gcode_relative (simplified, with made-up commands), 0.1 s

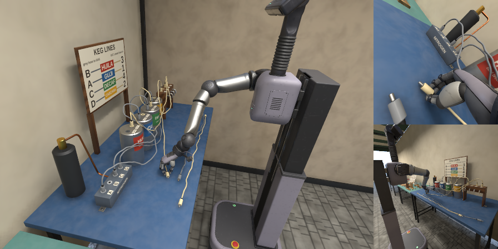R 491 174 15, 0 10 -100, 94 33 4, 9, tips 12 27 105, 20 50 106, 5 47 105, -8 35 48. Base. Camera 286 931 726, 14 -87 -48, -98 -18 5

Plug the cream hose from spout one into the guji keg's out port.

G91 G1 X0.3 Y-4.2 Z9.8 A-0.3 B-0.4 C0.5 S0.0
